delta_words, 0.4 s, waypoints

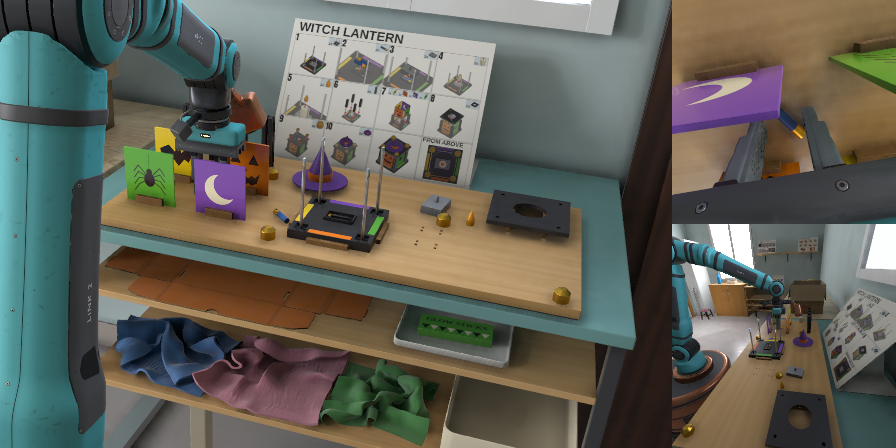R -183 564 1261, 0 100 0, -98 0 22, 34. Camera 607, 3 44 90, 100 -7 0

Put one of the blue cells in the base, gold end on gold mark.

R down 7 tipaway 0
